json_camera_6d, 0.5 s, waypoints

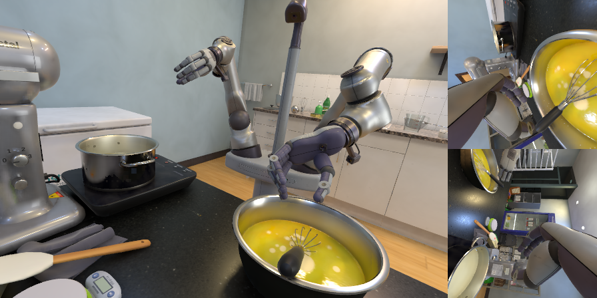R -130 -217 707, -81 56 -18, 31 14 -94, 39, tips 16 24 137, 25 79 138, 6 79 138, -14 80 134. L 141 80 416, -32 71 -62, 92 7 -40, 44, tips 16 -21 137, 25 -81 138, 5 -82 138, -15 -82 133. Camera 1171, 9 -95 -29
{"right": {"position": [-0.130, -0.217, 0.707], "rotation": [0.504, 0.814, 0.288, 0.306, 0.143, -0.941], "gripper": 0.039, "thumb": [0.016, 0.024, 0.137], "index": [0.025, 0.079, 0.138], "middle": [0.006, 0.079, 0.138], "ring": [-0.014, 0.080, 0.134]}, "left": {"position": [0.141, 0.080, 0.416], "rotation": [0.239, 0.697, 0.676, 0.915, 0.070, -0.396], "gripper": 0.044, "thumb": [0.016, -0.021, 0.137], "index": [0.025, -0.081, 0.138], "middle": [0.005, -0.082, 0.138], "ring": [-0.015, -0.082, 0.133]}}

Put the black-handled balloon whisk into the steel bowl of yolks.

{"right": {"position": [-0.130, -0.217, 0.708], "rotation": [0.510, 0.808, 0.295, 0.302, 0.152, -0.941], "gripper": 0.039, "thumb": [0.017, 0.024, 0.137], "index": [0.025, 0.079, 0.138], "middle": [0.005, 0.078, 0.138], "ring": [-0.014, 0.080, 0.134]}, "left": {"position": [0.154, 0.030, 0.447], "rotation": [0.241, 0.694, 0.679, 0.915, 0.071, -0.397], "gripper": 0.044, "thumb": [0.016, -0.021, 0.137], "index": [0.025, -0.081, 0.138], "middle": [0.005, -0.082, 0.138], "ring": [-0.015, -0.083, 0.134]}}
